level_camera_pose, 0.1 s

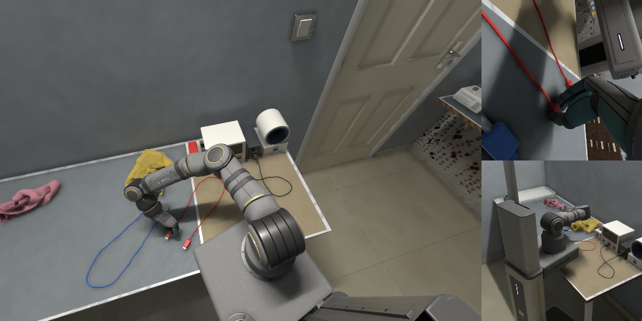R -271 762 209, -13 95 -30, 92 0 -40, 13, tips 13 26 104, 17 51 105, 4 51 105. Base. Head -30 54. Camera 777, 0 81 58, 100 0 0
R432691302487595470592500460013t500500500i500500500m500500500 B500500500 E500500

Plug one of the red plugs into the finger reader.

R432689303486595470591500459000t502517494i499489496m500493498 E501500
